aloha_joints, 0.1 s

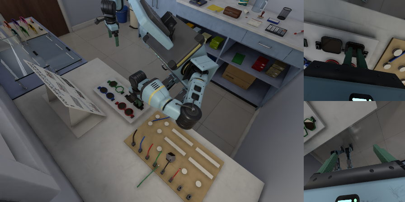R joints 22 132 40 117 134 -87 46, 401 -278 204, 0 0 -100, 0 -100 0, 110. L joints 134 44 -87 120 -82 94 -87, 450 172 37, 0 1 -100, -29 96 1, 14. Torso joints 249. Base. Camera 702 662 793, -35 -49 -80, -85 52 6
[2.335, 0.767, -1.526, 2.091, -1.425, 1.645, -1.518, 0.13, 0.383, 2.307, 0.694, 2.046, 2.347, -1.510, 0.807, 1.00, 0.249, 0.000, 0.000, 0.000]

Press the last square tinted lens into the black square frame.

[2.384, 0.771, -1.502, 2.074, -1.363, 1.683, -1.532, 0.13, 0.380, 2.306, 0.690, 2.052, 2.343, -1.503, 0.808, 1.00, 0.252, 0.000, 0.000, 0.000]
